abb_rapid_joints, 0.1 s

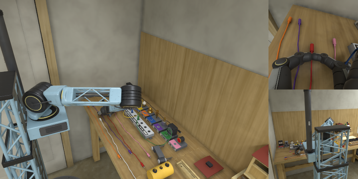R joints 35 81 49 126 -9 -8 -16, 523 308 19, 8 77 -63, 99 4 16, 0, tips 0 -14 158, 30 126 156, 0 4 160, -30 112 168. Torso joints 664. Base. Camera 112 -981 973, 42 77 -47, 89 -46 5
MoveAbsJ [35.3,81.5,48.6,125.7,-9.2,-7.7,-16.5], vmax, fine, tool0;
g_MoveTo 0.0;
Set_thumb [0.0,-13.8,158.4];
Set_index [30.3,125.6,156.0];
Set_middle [0.0,3.8,160.3];
Set_ring [-30.3,111.7,167.8];
Set_torso [663.9];
Set_base [0.0,0.0,0.0];

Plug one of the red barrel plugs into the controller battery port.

MoveAbsJ [34.9,79.0,49.4,126.6,-8.6,-6.4,-16.0], vmax, fine, tool0;
Set_thumb [0.0,11.2,139.3];
Set_index [30.3,118.6,162.2];
Set_middle [0.0,-30.8,128.3];
Set_ring [-30.3,108.8,170.1];
